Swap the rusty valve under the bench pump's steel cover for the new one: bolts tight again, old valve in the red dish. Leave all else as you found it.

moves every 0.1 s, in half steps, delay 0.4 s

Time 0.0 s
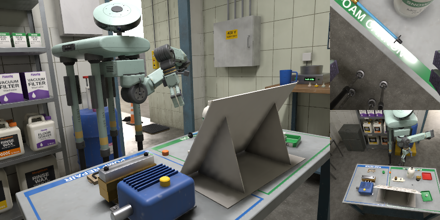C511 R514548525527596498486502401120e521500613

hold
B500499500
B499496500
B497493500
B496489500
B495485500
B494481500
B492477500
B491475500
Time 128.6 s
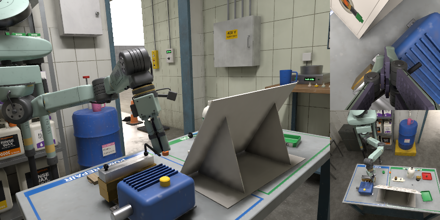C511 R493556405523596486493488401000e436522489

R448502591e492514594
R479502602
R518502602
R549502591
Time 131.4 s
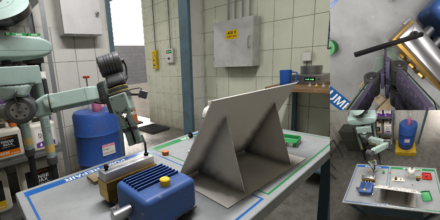C511 R471557426525596485492487401000e432527518

R510498396
R477498395
R441498412
R416500435
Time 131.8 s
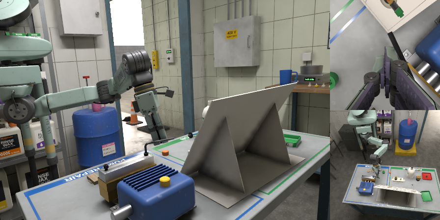C511 R493557422523596486493487401000e435525505

R407500470
R408500500e501508530
R428500528e501510544
R446502543e500510550
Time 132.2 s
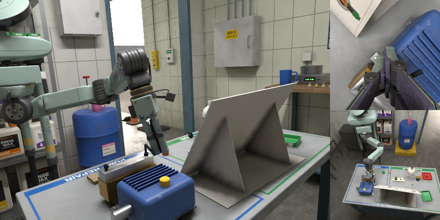C511 R490557402524596486493488401000e436523488

R464502546e498508549
R476502542
R484502538
R488502533
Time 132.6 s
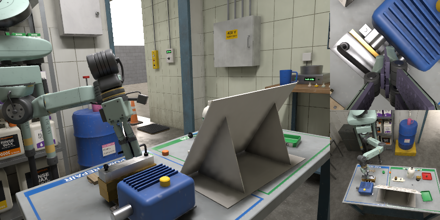C511 R472557400525596486493487401000e436524493

R491502523
hold
R497504512
hold
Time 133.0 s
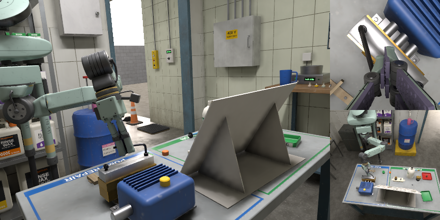C511 R468557407525596485492486401000e436525501

hold
R499498509
R499492504
R500472500
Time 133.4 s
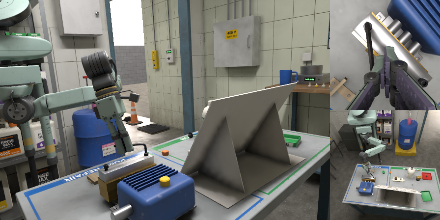C511 R467557409525596485492486401000e436525503

R501452498496500502500
R504444508485500504500
R507454522471500507500
R510470538454502510500
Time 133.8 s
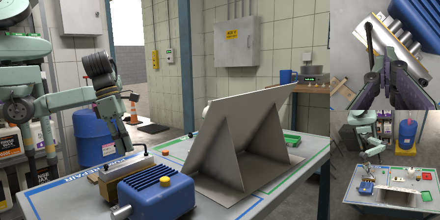C511 R467556409525596485492487401000e436525503

R507488546442502514522
R507508543433502513500
R506520531432504512500
R505532518434506508500e448666554
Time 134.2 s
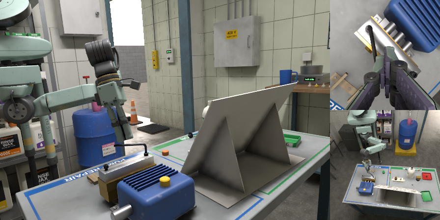C511 R467547411522595476493477403000e435524507

R504536508439506507500
R503532502453504505500
R502520501469502503500
R500510500
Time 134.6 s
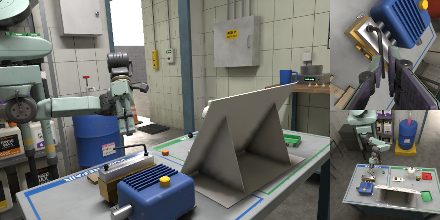C511 R469547419514577437495437422012e429548527

hold
R501502498500500500500
hold
R500500500
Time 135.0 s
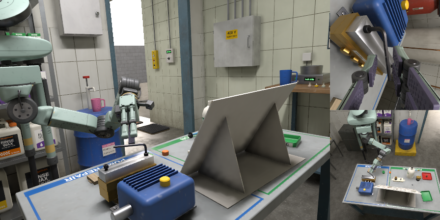C511 R469552420510553416496416446022e419573530

hold
hold
hold
hold
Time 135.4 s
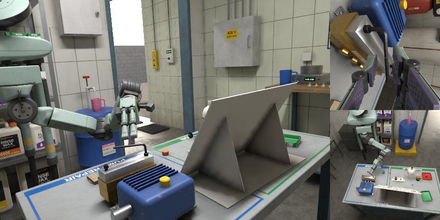C511 R469553420510550414496414450022e418575530

hold
hold
hold
hold
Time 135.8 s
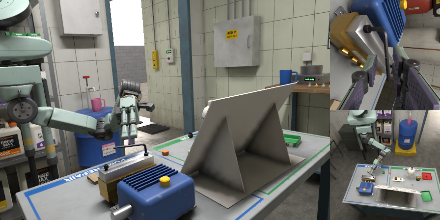C511 R469553420510550414496414450022e418575530

hold
hold
hold
hold
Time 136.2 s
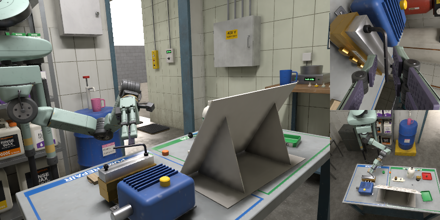C511 R469553420510550414496414450022e418575530

hold
hold
R501502496501500503494
R502504489499500504500
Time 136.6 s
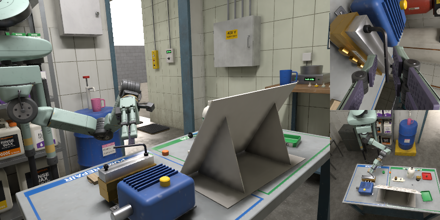C511 R469553420510550414496414450022e418575530

R505508482499500509500
R506510477499500512500
R504508481499500512500
R503506488500500507500
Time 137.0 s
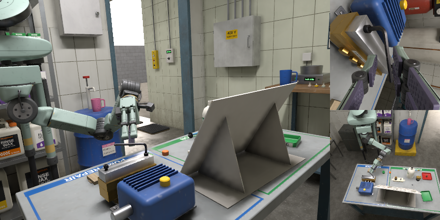C511 R469553420510550414496414450022e418575530

R502502494
hold
hold
R500500500500500500484
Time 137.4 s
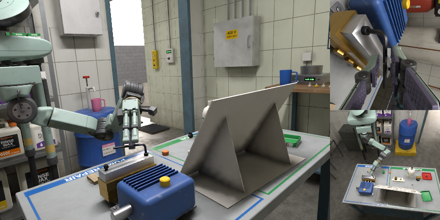C511 R470555416506550414502413450016e420574527

hold
hold
hold
hold
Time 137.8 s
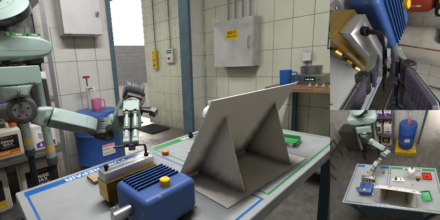C511 R471555415505550414503413450016e421574527

hold
hold
hold
R500498500
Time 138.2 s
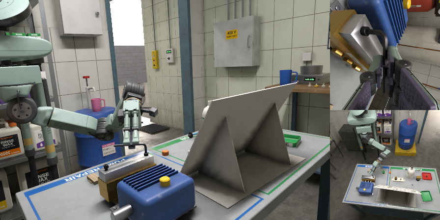C511 R471555415505550414503413450005e421574527

R500496500
R500488500
R500478500
R500474500
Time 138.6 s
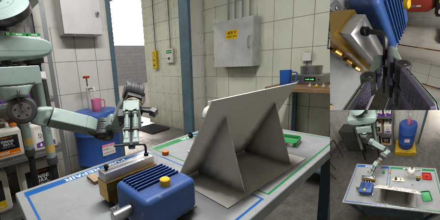C511 R471555415505550414503413450005e421574527

R500476500
R500482500
hold
hold
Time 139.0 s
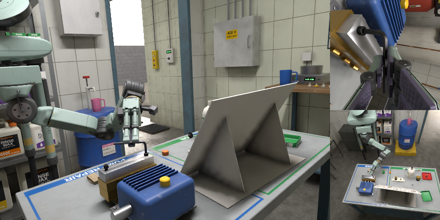C511 R471553415505550414503413450005e421573527

hold
R491500489504492501500
R482498473511480505500
R468496451519460508500
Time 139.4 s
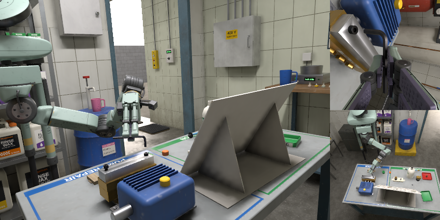C511 R471549415505550414504414450005e423570526

R457496435525444510500e537426474
R446494422522432507500e547412445
R444492419517426504500e552406409
R446490420508424498500e548408380
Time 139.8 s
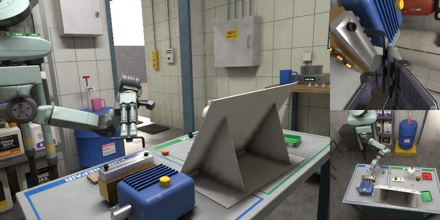C511 R469549412510553416508415447005e423568527

R449490422502428494500e537414361
R458498437496440492500
R470506455496456492500
R486512478496476495500
